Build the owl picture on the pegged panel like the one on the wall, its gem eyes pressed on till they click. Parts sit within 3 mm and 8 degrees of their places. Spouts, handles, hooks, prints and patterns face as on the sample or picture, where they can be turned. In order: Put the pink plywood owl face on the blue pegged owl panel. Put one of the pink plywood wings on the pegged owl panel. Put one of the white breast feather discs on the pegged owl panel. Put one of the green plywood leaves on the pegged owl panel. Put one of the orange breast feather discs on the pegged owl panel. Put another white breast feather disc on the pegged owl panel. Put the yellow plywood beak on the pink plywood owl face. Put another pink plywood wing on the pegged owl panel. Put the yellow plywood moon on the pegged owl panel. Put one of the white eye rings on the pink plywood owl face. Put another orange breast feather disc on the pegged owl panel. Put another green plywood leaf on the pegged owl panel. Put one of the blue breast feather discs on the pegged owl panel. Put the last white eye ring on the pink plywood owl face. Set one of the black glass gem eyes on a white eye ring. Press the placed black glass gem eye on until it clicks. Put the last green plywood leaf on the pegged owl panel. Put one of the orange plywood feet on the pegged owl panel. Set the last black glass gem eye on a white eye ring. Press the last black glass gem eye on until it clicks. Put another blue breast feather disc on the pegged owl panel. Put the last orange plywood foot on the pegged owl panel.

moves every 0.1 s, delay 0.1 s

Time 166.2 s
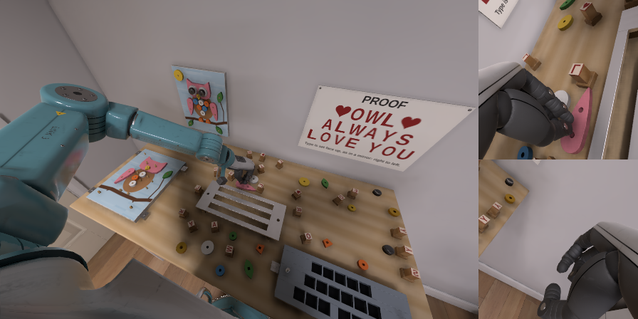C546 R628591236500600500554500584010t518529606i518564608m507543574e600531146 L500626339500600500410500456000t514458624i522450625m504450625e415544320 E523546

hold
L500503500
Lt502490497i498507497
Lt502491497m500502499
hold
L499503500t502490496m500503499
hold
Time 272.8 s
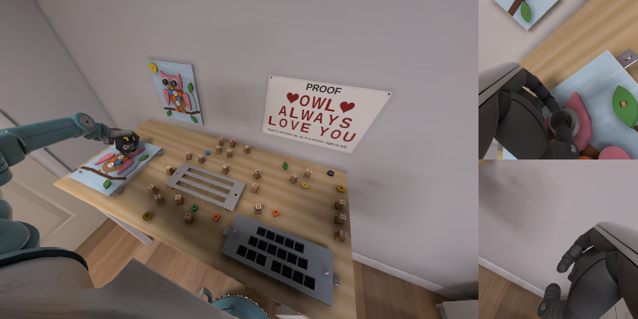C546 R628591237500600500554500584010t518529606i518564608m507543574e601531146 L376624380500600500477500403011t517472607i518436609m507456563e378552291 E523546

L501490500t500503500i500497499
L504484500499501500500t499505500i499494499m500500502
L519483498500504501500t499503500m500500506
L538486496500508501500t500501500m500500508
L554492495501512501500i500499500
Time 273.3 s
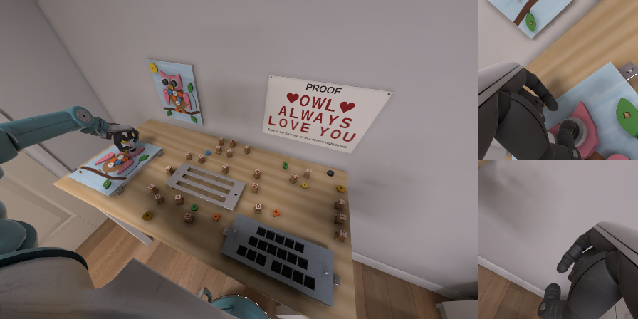C546 R629591237500600500554500584010t518529606i518564608m507543574e601531146 L381617380499600500473500404019t516477607i517430608m507457567e376548289 E523546

L563497494501514502500m500500505
L567501493501514502500
L568501493500514501500
L568500493500515501500m500500501
L567500494501515501500i500501500e513506517
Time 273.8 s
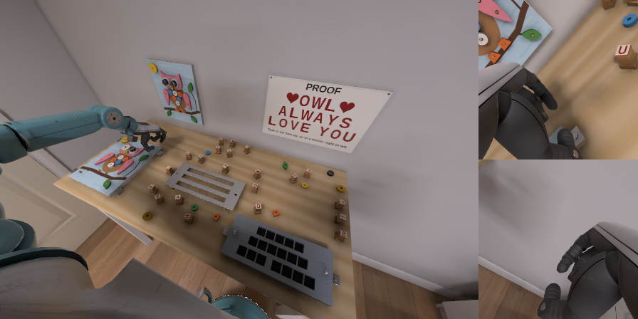C546 R628591237500600500554500584010t518529606i518564608m507543574e601531146 L411616377496600502452500412018t517476607i517429608m507457573e377549291 E523546

L567500494502514501500
L567499494502514501500
L566500493501514502500
L566500493501515502500
L567500493501515501500
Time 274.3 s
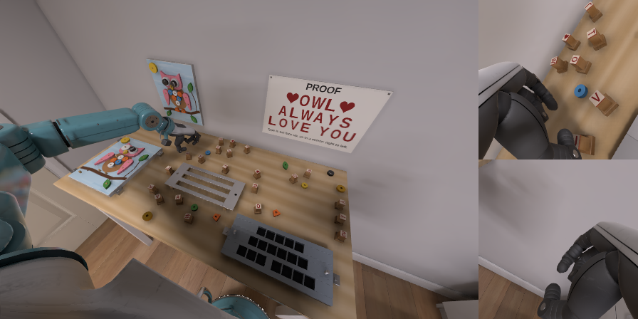C546 R628591237500600500554500584010t518529606i518564608m507543574e601531146 L447616374494600506431500428018t517476607i517430608m507457574e386554301 E523546

L567500493502514501500
L566500493502514501500e537509523
L566500493502514501500e541507523
L566500493502514501500e544506521
L566500493502514501500
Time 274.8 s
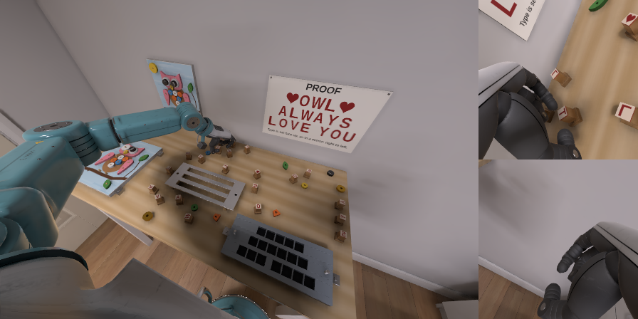C546 R628591237500600500554500584010t518529606i518564608m507543574e601531146 L482616370494599510414500448018t517476607i517430608m507457574e405559313 E523546

L566500494502515500500
L566500494502515500500
L566500493502514500500
L566500493502514500500
L565499493503514500500
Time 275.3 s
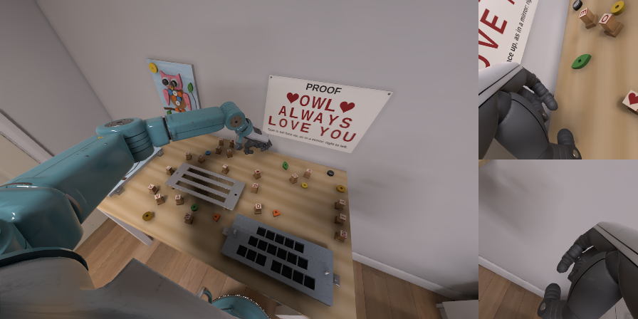C546 R628591237500600500554500584010t518529606i518564608m507543574e601531146 L517616367496599515404500473018t517476607i517430608m507457574e433563321 E523546

L560500494503513500500e561496494
L547506495502510500500e551498491
L532511497502507500500e538502490
L516513499e521505493
L505509500e508504496
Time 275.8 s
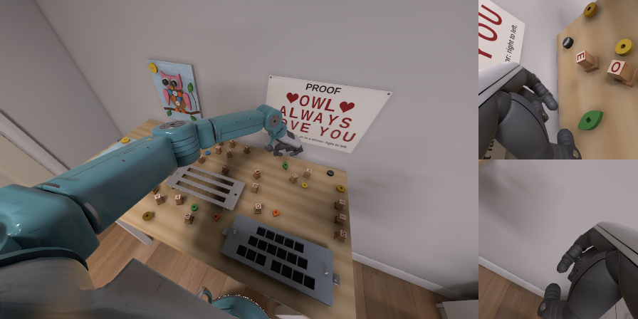C546 R628591237500600500554500584010t518529606i518564608m507543574e600531146 L545618364498598518400499493018t517476607i517430608m507457574e462563318 E523546

L500505500
L499502500
hold
hold
L499507499500499500500
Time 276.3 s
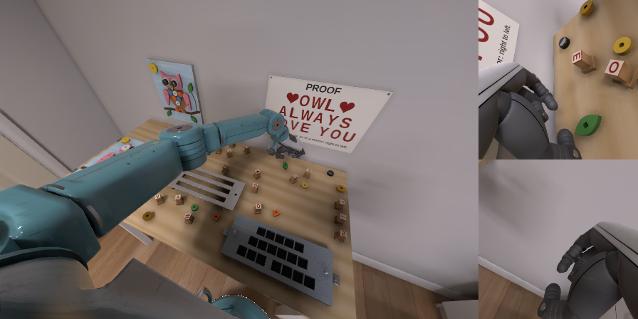C546 R628591237500600500554500584010t518529606i518564608m507543574e601531146 L546621364499598519400500494018t517476607i517430608m507457574e464564316 E523546

L500516498500498500500
L500525499500498500500
L500528499
L500522499500499500500
L500512500
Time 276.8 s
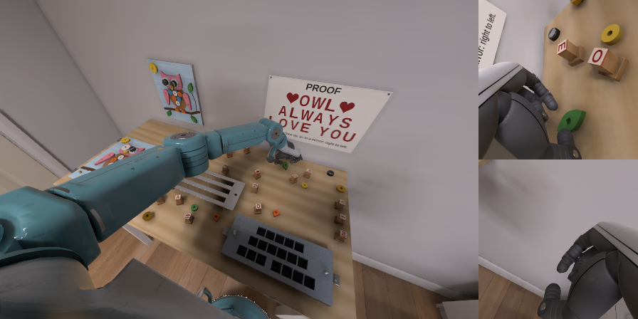C546 R628591237500600500554500584010t518529606i518564608m507543574e601531146 L546630363498598519400500492018t517476607i517430608m507457574e466568314 E523546

L500505500
hold
hold
L500500500t501495500i501505500
hold
